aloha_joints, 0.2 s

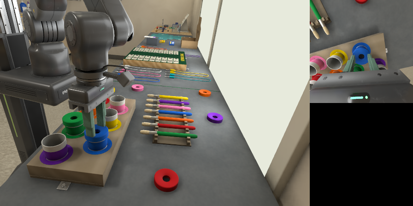R joints 29 45 92 0 43 -29, 450 -287 99, 0 0 -100, 0 -100 0, 38. Torso joints 457. Camera 693 -635 382, -23 86 -46, 95 30 7
[0.500, 0.780, 1.601, 0.001, 0.756, -0.503, 0.34, 0.457]

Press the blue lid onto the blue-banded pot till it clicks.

[0.499, 0.768, 1.603, 0.001, 0.768, -0.501, 0.34, 0.457]
